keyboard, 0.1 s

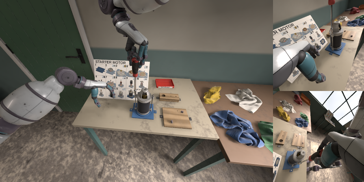R -6 234 443, -8 98 -19, 83 -4 -56, 11, tips 22 37 152, 25 82 154, 9 55 79. L -197 484 433, 23 95 -20, -66 0 -75, 84, tips 22 -6 153, 33 -110 155, 9 -110 154. Base. Camera 611, 0 69 73, 100 0 0

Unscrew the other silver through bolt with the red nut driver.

R> f3 q2 x11
